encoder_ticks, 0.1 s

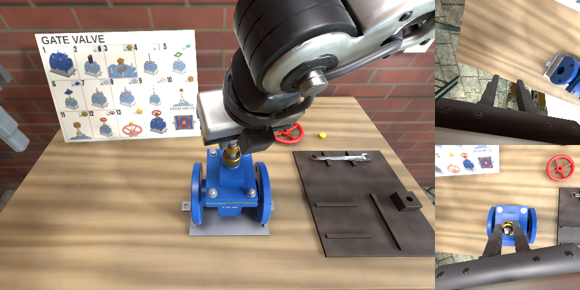R joints 120 24 -102 130 -93 73 92, 345 -24 231, 39 11 -91, 27 -96 0, 21. L joints 122 76 -96 130 -68 104 -114, 300 284 275, 0 0 -100, 17 -99 0, 33. Torso joints 354. Base. Head 0 49. Camera 118 0 477, 66 0 -75, 0 -100 0
3409,2319,891,3529,987,2881,3097,21,3431,2907,959,3524,1276,3230,756,33,354,0,0,2048,2048,2602

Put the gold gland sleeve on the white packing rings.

3393,2314,876,3535,959,2874,3112,17,3430,2908,959,3525,1274,3229,756,33,354,0,0,2048,2048,2602
